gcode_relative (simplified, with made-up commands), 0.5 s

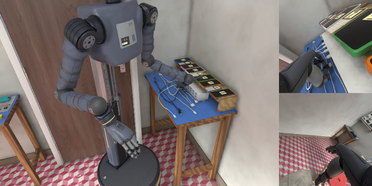R 340 -300 209, 0 0 -100, 99 17 0, 96, tips 15 -12 123, 21 106 124, 4 106 125, -13 107 122, -28 104 102. L 194 513 19, -7 18 -98, 79 -59 -16, 2, tips 18 -35 105, 19 -58 108, 7 -45 63, -10 -42 56, -22 -41 51. Base. Camera 752 -673 830, -55 64 -54, 78 62 -5

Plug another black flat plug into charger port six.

T2 G91 G1 X0.0 Y0.0 Z0.0 A0.0 B0.0 C0.0 S0.0
T2 M100 (index) 0.6 0.5 -1.4
